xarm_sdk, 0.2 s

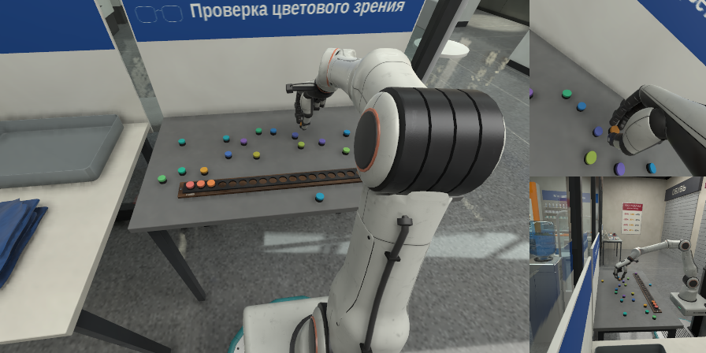R 724 -76 76, 5 0 -100, 100 0 5, 15, tips 22 48 177, 33 83 178, 9 85 179, -14 59 82, -31 59 74. Base. Camera 20 147 564, 67 -8 -74, -11 -99 0
arm.set_servo_cartesian([724.3, -75.7, 75.8, 177.0, 0.3, 90.1])
arm.set_gripper_position(93)
arm.move_thumb(21.7, 48.3, 177.0)
arm.move_index(33.2, 83.4, 178.2)
arm.move_middle(8.6, 85.5, 178.6)
arm.move_ring(-13.8, 58.8, 81.5)
arm.move_little(-30.5, 58.5, 73.7)
base.move(0.0, 0.0, 0.0)

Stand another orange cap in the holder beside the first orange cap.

arm.set_servo_cartesian([691.9, -31.3, 78.2, 177.6, 0.2, 90.2])
arm.set_gripper_position(1)
arm.move_thumb(21.7, 58.8, 174.0)
arm.move_index(33.2, 78.9, 176.2)
arm.move_middle(8.6, 79.0, 175.6)
arm.move_ring(-14.8, 60.7, 79.9)
arm.move_little(-30.2, 58.9, 73.3)
base.move(-0.2, 0.0, 0.0)
